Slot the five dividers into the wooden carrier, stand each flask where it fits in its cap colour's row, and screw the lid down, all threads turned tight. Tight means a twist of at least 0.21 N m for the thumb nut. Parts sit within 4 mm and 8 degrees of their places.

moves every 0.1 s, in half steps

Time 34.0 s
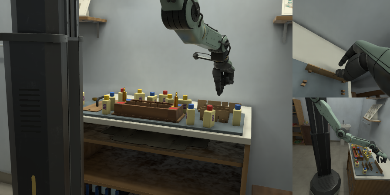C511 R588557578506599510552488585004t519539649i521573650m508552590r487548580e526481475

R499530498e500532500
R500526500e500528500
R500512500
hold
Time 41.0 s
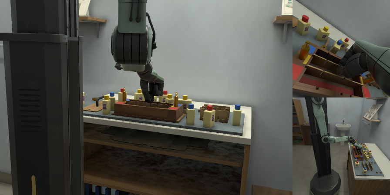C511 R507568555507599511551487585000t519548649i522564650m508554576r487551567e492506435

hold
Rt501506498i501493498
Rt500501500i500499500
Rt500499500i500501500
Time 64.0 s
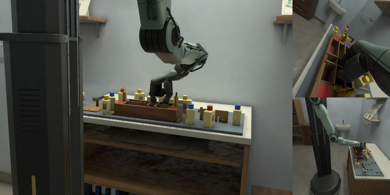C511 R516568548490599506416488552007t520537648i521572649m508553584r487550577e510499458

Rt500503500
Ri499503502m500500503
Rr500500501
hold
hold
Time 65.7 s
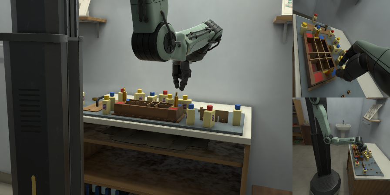C511 R538547543495599511462488592004t520540648i521573650m508552589r487548580e506504444

R564512483499554498500
R564514483501552498500
R566516485501552498500
R566518485499552498500
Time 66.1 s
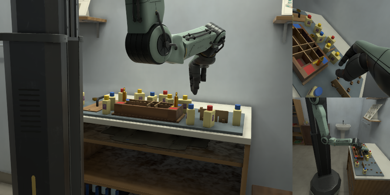C511 R553550539499599512501488599004t520540648i521573650m508552589r487548580e503505437

R564520483499552498500
R564524483499552498500
R562526486499550498500
R553528488499544498500
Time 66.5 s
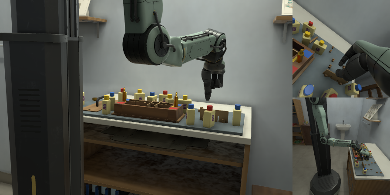C511 R567555536503599511539489592004t520540648i521573650m508552589r487548580e501505435

R543530489499534496500
R527532493499522496500
R515530496499514498500
R506518498
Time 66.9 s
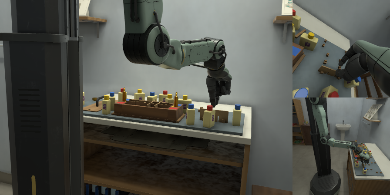C511 R572562534505599509552489585004t520540648i521573650m508552589r487548580e501505435

hold
R500500500
hold
R500502500
R500510500
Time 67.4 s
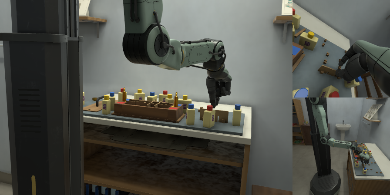C511 R572562534506599509552489585004t520540648i521573650m508552589r487548580e501505435

R502520499
R502528499
R500532500
R500526500
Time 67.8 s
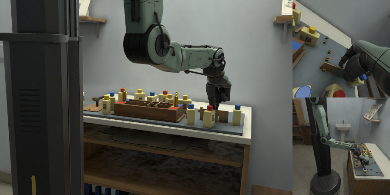C511 R572569534506599509552489585004t520540648i521573650m508552589r487548580e502505436

R500516500
R500508500
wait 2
Rt500501500i500499500
Rt500504500i501495500
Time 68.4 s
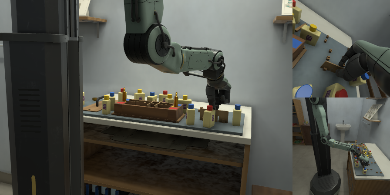C511 R572570534506599509552489585003t520540648i521572650m508552589r487548580e502505436

hold
Rt500504500i501495500
Rt499504500i500495500
Ri500495500
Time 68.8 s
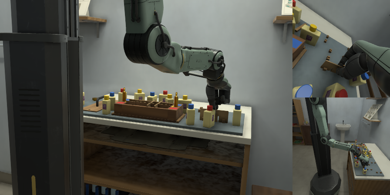C511 R572570534506599509552489585000t519545649i522566650m508552589r487548580e502505436

Rt500504500i501495500
Rt500501500i500498500
Rt501505498i501494498m500500499r500500499
Rt501510496i501489495m500500496r500500496
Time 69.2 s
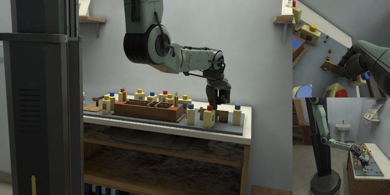C511 R572570534506599509552489585000t519544649i522562650m508552589r487548579e502505436

R500498500t502514495i502489495
R500476500i502492496m500500496r500500496
R500452500t502514496i501493497m500500496r500500497
R500428500i501494497m500500496r500500497
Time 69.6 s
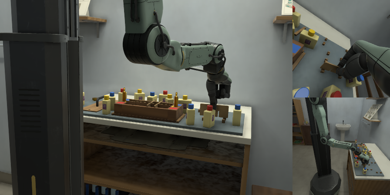C511 R572563534506599510552489585000t519544649i523560650m508552583r487548574e501505435

R496414501500498500500i501494497m500500496r500500497
R475408507500486500500i501494497m500500496r500501497
R450414513500470500500
R425438522498456501500i501494497m500500497r500501497
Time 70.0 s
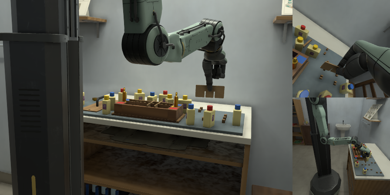C511 R565544536506599511538488592000t519544649i523560650m508552579r487549571e501505435

R410464526499448502500
R404480527501444502500i501494497m500501498r500501497
R402488528501444502500
R402494528499444502500
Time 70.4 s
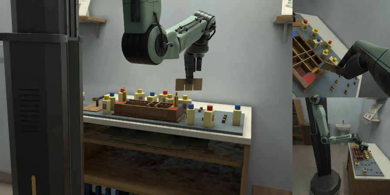C511 R543540542501599511498489599000t519544649i523560650m508553577r487550568e500505436

R402498528499442502500i501494497m500501499r499501499
R402502530501442502500
R402508528501444504500
R402510528501444504500
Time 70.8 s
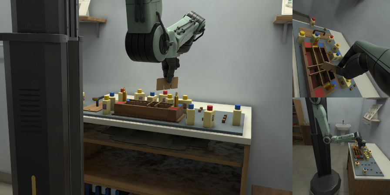C511 R522540548496599510457489589000t519544649i523560650m508554576r486551567e502504442

R402514528501444502500
R404520529501444502500
R408528526499446502500
R421534523499454502500
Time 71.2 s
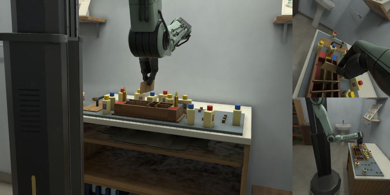C511 R501546554493599507424490565000t519544649i523560650m508554576r486551567e503502453

R437536519501464502500t503515495i501494497
R457536511501476502500
R477532506501488502500
R490520501
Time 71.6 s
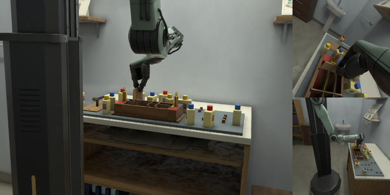C511 R493553557491599506415489552000t519544649i523560650m508554576r486551567e502500459

hold
hold
hold
R498504499507500494500
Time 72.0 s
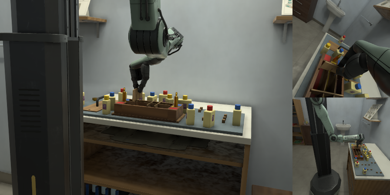C511 R493553557491599507416489552000t519544649i523560650m508554576r486551567e502500459

R493510498511500489500
R493516496508500492500
R498518499
R499514498
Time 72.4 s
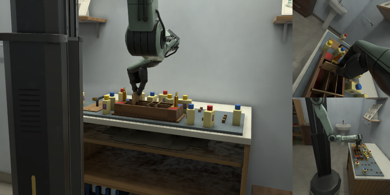C511 R492557556496599511415491552000t519544649i523560650m508554576r486551567e501501455

R499508496
R499508498497502503500
R501510502493502504500t503515495i501495497
R503512505490500503500
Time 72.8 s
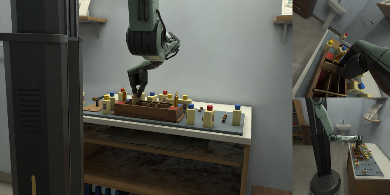C511 R492559556494600508416491553000t519544649i523560650m508554576r486551567e501501456

R504512507492500502500
hold
hold
hold
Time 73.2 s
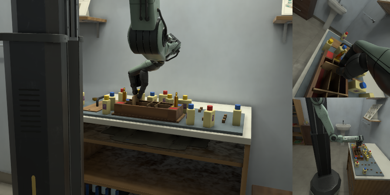C511 R492560557494600505416492553000t519544649i523560650m508554576r486551567e502500459

hold
R500514500
R501528502
R501530502
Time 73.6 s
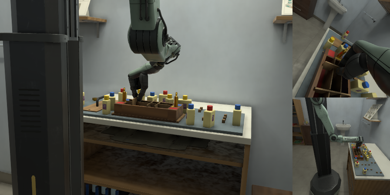C511 R492564557494600505416492553000t519544649i523560650m508554576r486551567e502500460

R500524500
R499518498
R499514498
R500508500
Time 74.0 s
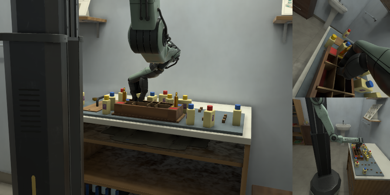C511 R492568557494600505416492553000t520544649i523560650m508554576r486551567e502499460

hold
R500504500
hold
Rt503511497i500497499
Rt501504499i500499500
Rt500499500i500501500
hold
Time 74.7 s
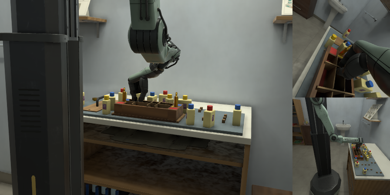C511 R492568557494600506416492553000t519543649i523561650m508554576r486551567e502499460

Rt500499500i500501500
hold
Rt500498500i499505502
Rt501494500i498516503m500499504r500499504
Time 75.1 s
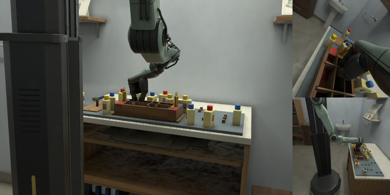C511 R492568557494600505416492553000t519541649i522563650m508554576r486551567e502499460

Rt501490499i498517500m500499507r500499506
Rt500490499i498517500m500500507r500499507
Rt500490500i499510499m500500505r501499507
Ri499506499m499501504r501499506
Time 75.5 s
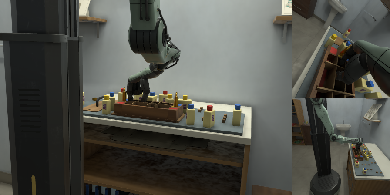C511 R492568557494600505416492553019t520529649i520581651m508553584r486549576e502499460

Rr501499505
Rt499500500m500500503
Rt500502500m500500502
Rt500503500m500500502
R500496500m500500502
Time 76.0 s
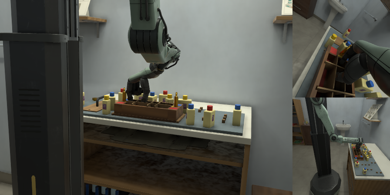C511 R492568557494600505416492553020t519528649i520582650m508554587r487549580e502499460

R500476500
R501452502m500499501
R501434520498508499500m500499501
R501430543498518499500
